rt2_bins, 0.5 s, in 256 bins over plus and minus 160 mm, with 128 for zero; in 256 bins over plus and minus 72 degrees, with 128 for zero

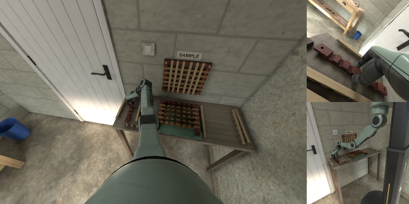R 737 199 27, 0 3 -100, 12 99 3, 12, tips 19 34 148, 20 79 149, 8 53 87, -13 49 78. Base. Head 1 49. Camera 108 2 796, 65 1 -76, 2 -100 0

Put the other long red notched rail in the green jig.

0 127 128 146 128 128 128 255 127 130 128 128 126 128 128 128 124 128 128 125 128 128 128 128 128
